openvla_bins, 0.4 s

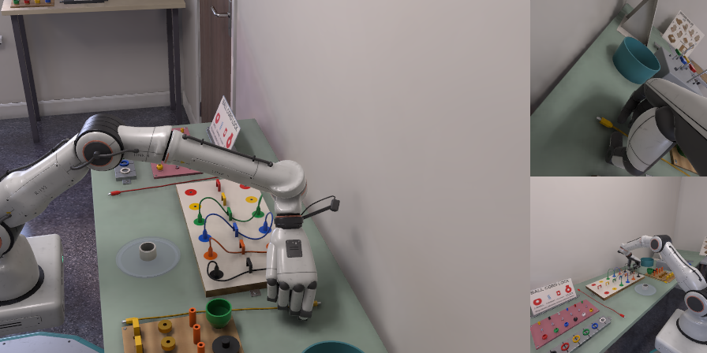R 76 303 1413, -4 85 53, 11 53 -84, 9, tips 25 45 154, 25 88 156, 9 62 105, -14 57 94, -30 55 85. Base. Camera 1002, 4 -85 -53

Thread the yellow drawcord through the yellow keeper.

128 128 128 128 128 128 2 127 133 128 129 122 127 128 128 128 128 128 128 128 128 128 128 128 128
